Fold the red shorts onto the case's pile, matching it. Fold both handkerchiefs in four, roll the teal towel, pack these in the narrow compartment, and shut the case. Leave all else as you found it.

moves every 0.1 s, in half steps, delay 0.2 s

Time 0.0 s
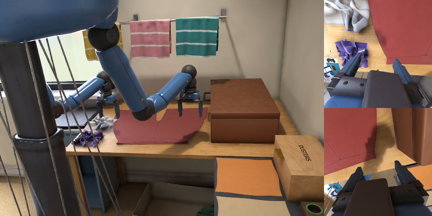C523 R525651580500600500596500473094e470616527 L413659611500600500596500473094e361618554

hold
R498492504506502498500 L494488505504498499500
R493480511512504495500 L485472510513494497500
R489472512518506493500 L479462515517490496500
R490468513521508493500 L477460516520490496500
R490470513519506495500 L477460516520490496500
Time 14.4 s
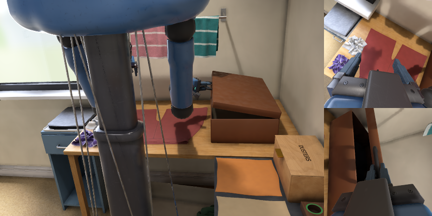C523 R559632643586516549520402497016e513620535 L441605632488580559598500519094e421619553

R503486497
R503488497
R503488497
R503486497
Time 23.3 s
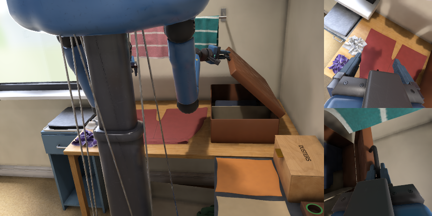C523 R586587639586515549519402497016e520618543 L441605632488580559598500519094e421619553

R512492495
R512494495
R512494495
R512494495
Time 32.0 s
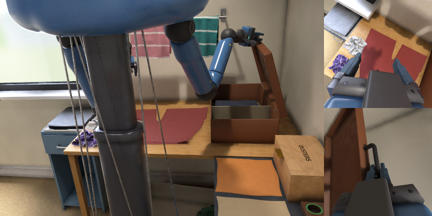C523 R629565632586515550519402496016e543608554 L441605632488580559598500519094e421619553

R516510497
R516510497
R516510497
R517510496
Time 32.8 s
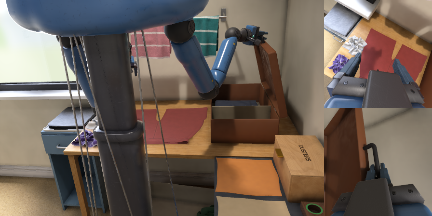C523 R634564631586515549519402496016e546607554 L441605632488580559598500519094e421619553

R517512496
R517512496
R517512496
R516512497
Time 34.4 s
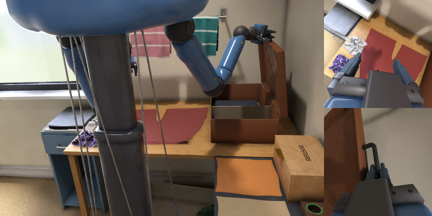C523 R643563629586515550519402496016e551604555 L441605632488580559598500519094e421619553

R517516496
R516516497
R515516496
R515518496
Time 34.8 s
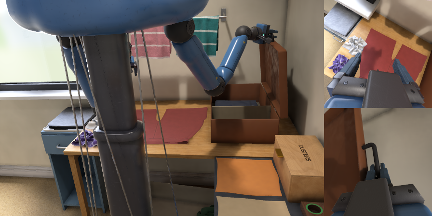C523 R646563629586514550519402496016e553604555 L441605632488580559598500519094e421619553

R516518497
R503502500500500500500
hold
hold
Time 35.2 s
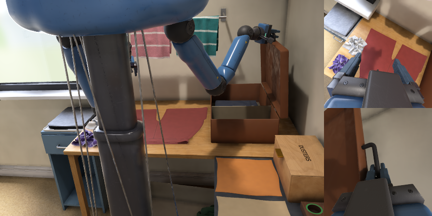C523 R648563629586515550519402496016e554603555 L441605632488580559598500519094e421619553

hold
R497502500
hold
R500502500
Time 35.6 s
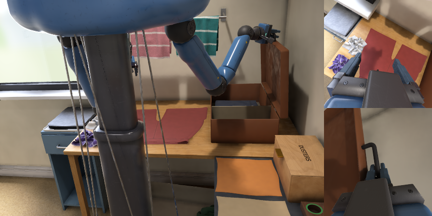C523 R648563629586514550519402496016e553603555 L441605632488580559598500519094e421619553

R504504499
R509506498
R512508498500500503500
R513512500
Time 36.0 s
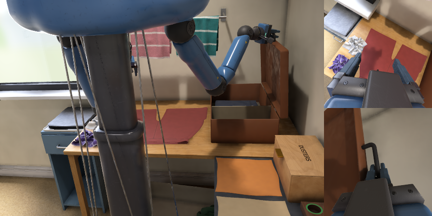C523 R648563629586514550518402496016e554603555 L441605632488580559598500519094e421619553

R514512498
R501502502500500500500
hold
R498502501
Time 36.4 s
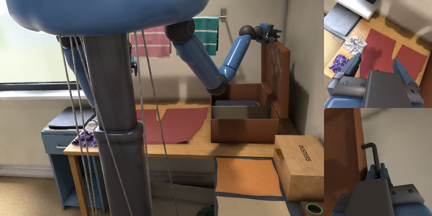C523 R650563628586515550519402496016e554602555 L441605632488580559598500519094e421619553

hold
hold
hold
hold
R503504500
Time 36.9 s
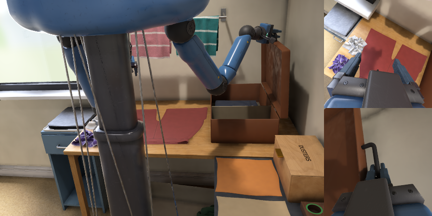C523 R649563629586515550519402496016e554603555 L441605632488580559598500519094e421619553

R506508501498500501500
R510510500
R510514500
R513514500
R516516500
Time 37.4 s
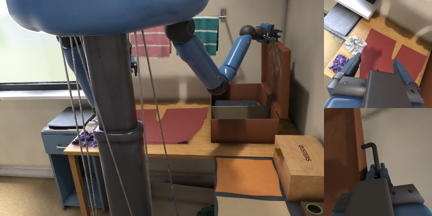C523 R651563628586515550519402496016e555602555 L441605632488580559598500519094e421619553

R517516499
R516516500
R514516498
R514516498
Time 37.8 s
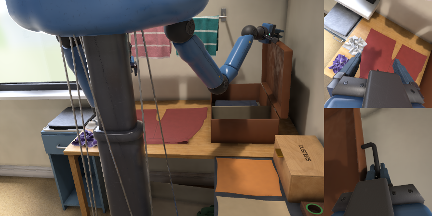C523 R653563628586514550519402496016e556601555 L441605632488580559598500519094e421619553

R516518500
R514518498
R514518498
R514518498
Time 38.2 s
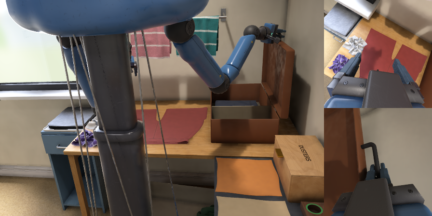C523 R655563628586514550519402496016e558601555 L441605632488580559598500519094e421619553

R516518500
R517520499
R516520497
R501502502500500500500
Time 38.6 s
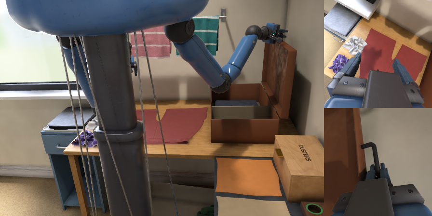C523 R658563627586514550519402496016e559600554 L441605632488580559598500519094e421619553

hold
R500502503
hold
hold
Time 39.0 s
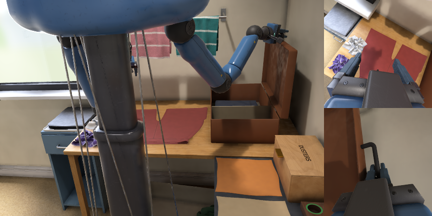C523 R658563627586514550519402496016e559600554 L441605632488580559598500519094e421619553

hold
R500504503
R504508502498500501500
R507512502
R508514501
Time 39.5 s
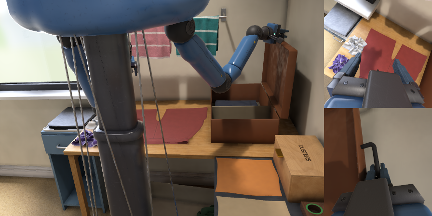C523 R658563627586514550518402496016e559600554 L441605632488580559598500519094e421619553

R510518502498500504500
R514520501
R518520500
R523522499
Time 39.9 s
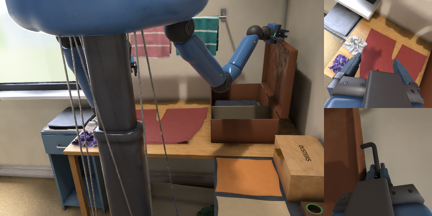C523 R659563627586515550519402496016e559599554 L440605631489580559598500519094e421619553

R523522499
R521522501
R507506502500500500500
hold
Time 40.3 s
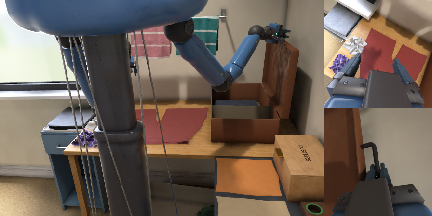C523 R661563627586515550519402496016e561599554 L440605632489580559598500519094e421619553

hold
hold
hold
hold
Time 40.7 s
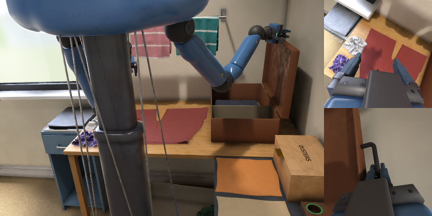C523 R661563627586514550519402496016e560599554 L441605632488580559598500519094e421619553

hold
R504512502498500501500
R500518503498500504500
R497520503
R500520503
R503520503
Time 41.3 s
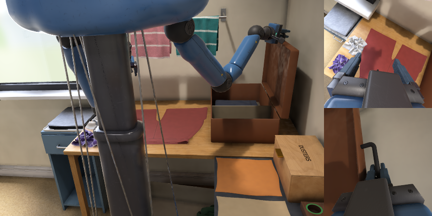C523 R659563627586515550519402496016e560600554 L441605632489580559598500519094e421619553

R501518504
R500518503
R497518503
hold
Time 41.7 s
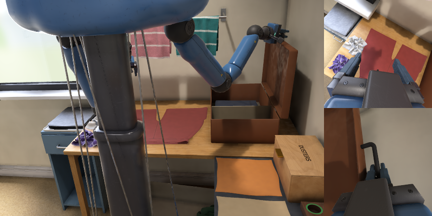C523 R659563627586515550520402496016e559600555 L441605632488580559598500519094e421619553

hold
hold
hold
R504504502500500500500
